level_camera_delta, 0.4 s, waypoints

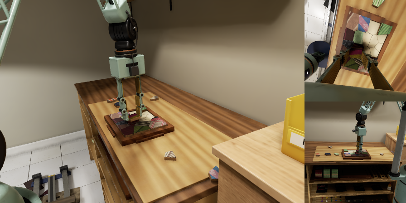R -110 343 846, 0 100 -1, 82 1 57, 52. Base. Camera 1230, -2 33 94, 100 7 0

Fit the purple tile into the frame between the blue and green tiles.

R496500556501434501491 B500500500
